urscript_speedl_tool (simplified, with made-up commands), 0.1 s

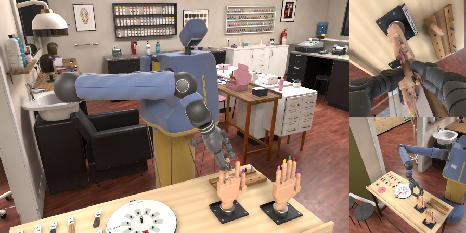R 190 524 844, 47 87 16, 15 -25 96, 20, tips 0 -16 177, 15 14 179, -15 39 178. Base. Camera 767, -1 36 93, 100 2 0

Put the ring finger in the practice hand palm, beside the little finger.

speedl(in_tool([0.000, 0.000, 0.000, 0.00, 0.00, 0.00]), a=5)
rq_move(247)
set_thumb([0.000, 0.000, 0.000])
set_index([0.000, 0.000, 0.000])
set_middle([0.000, 0.000, 0.000])
set_base([0.000, 0.000, 0.00])
